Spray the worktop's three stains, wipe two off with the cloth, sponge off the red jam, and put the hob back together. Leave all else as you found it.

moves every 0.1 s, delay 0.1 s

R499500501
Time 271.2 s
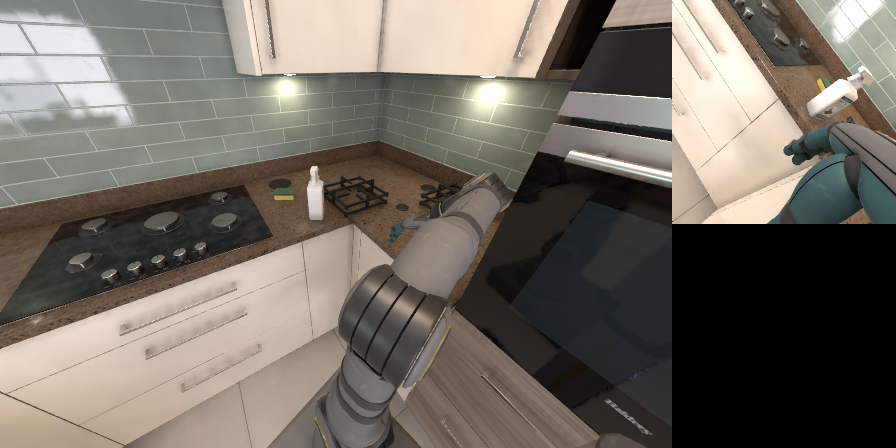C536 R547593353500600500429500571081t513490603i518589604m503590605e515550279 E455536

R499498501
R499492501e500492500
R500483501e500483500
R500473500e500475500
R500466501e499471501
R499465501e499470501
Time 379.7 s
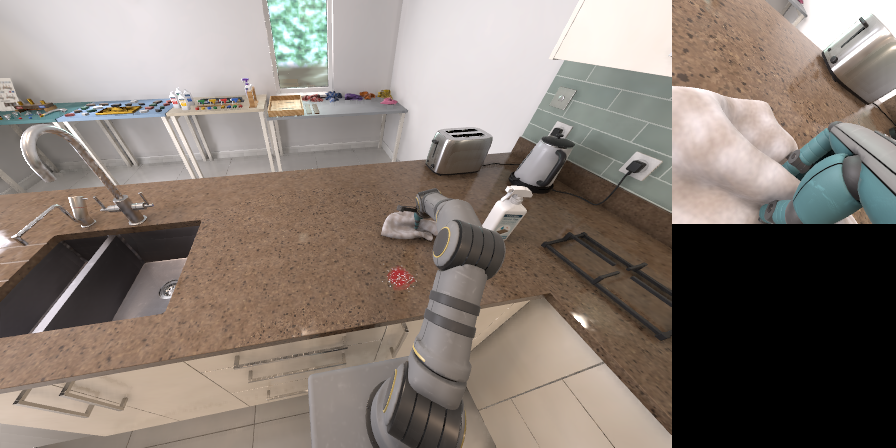C543 R578646407500600500544500590007t509523605i518541605m504544606e556571310 E491543

R451504490e476486495
R448504490
R448503491
R450499491
R462481494
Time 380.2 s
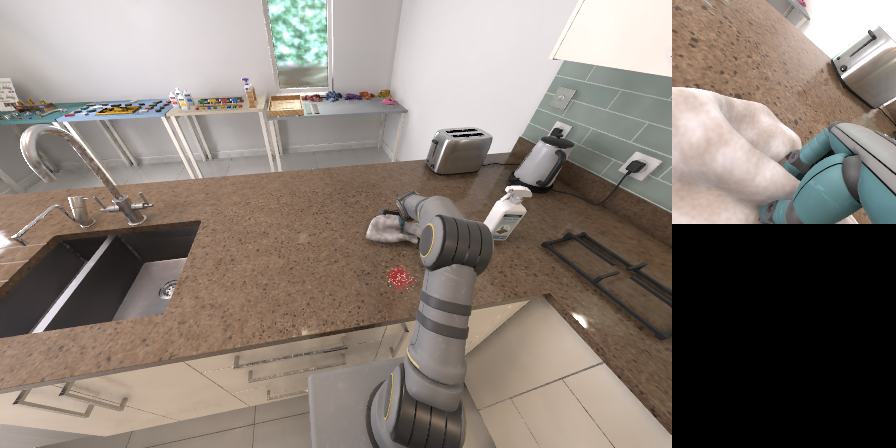C543 R562646403500600500544499590007t509523605i518541605m504544606e547565308 E491543

R476459496
R493441495
R506433492
R525444482
R542461472
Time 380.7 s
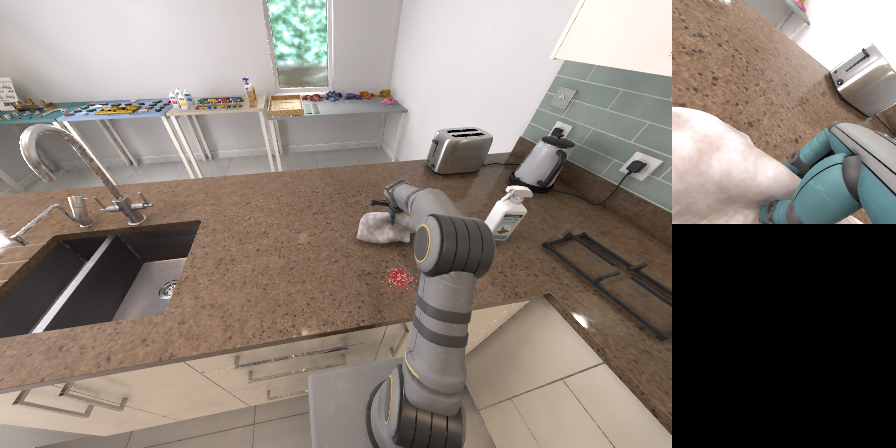C543 R553632400500600500544500590007t509523605i518541605m504544606e543559301 E491543

R555479464
R562490460
R564496459
R563499459
R557499462
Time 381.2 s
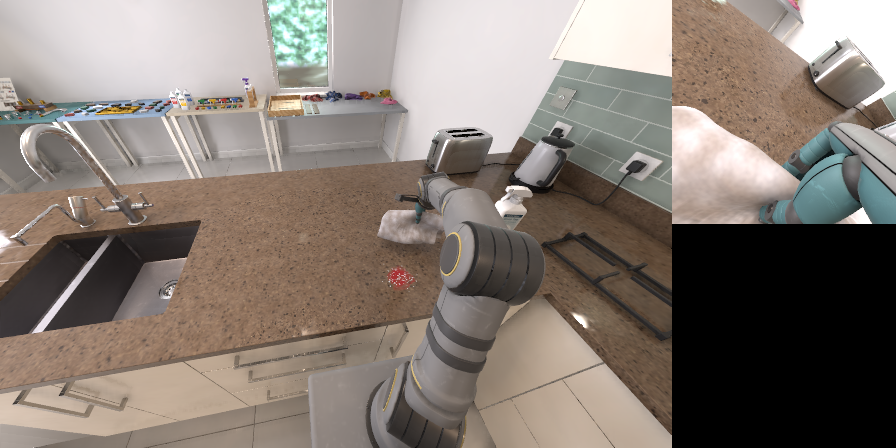C543 R572622388500600500544500590007t509523605i518541605m504544606e548553289 E491543

R548499468
R533500479
R518500489
hold
hold
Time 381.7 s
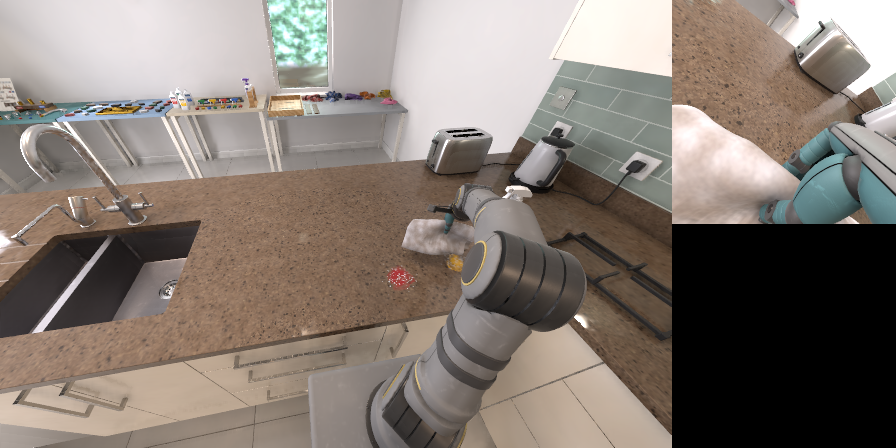C543 R589622377500600500544500590007t509523605i518541605m504544606e551552283 E491543

hold
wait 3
R499500500
hold
hold
hold
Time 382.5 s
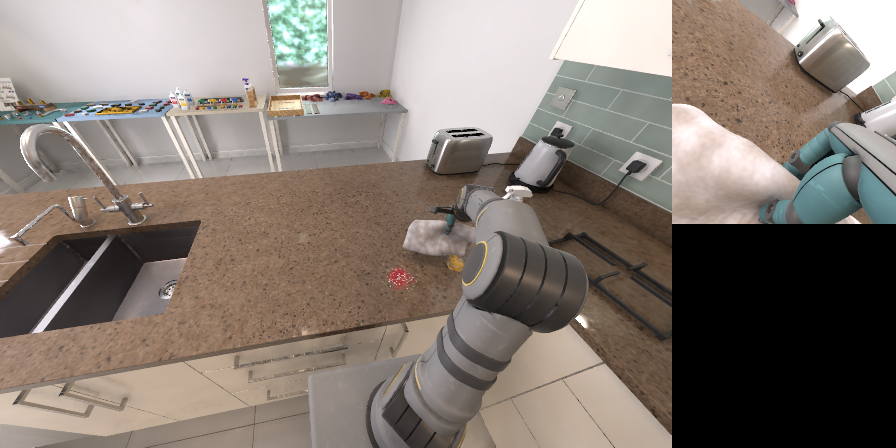C543 R589622376500600500544500590007t509523605i518541605m504544606e551552283 E491543

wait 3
R500500515
R501500531
R502500550
R502500560
R502500560
